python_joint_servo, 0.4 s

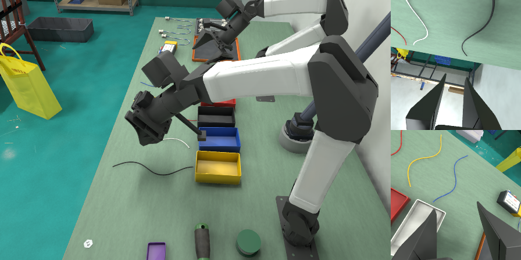R joints -20 -46 149 40 76 120, 309 -307 920, 63 3 -77, 55 -72 42, 75. L joints 30 2 114 19 103 17, 434 117 909, 70 -14 -70, 14 99 -5, 35. Camera 299 598 1406, 2 -72 -69, -100 -4 2
right.servo_j([-0.349, -0.811, 2.607, 0.699, 1.323, 2.094])
right.gripper.move(0.075)
left.servo_j([0.517, 0.041, 1.998, 0.329, 1.799, 0.303])
left.gripper.move(0.035)

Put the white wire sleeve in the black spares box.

left.servo_j([0.620, 0.410, 1.524, 0.695, 1.799, 0.368])
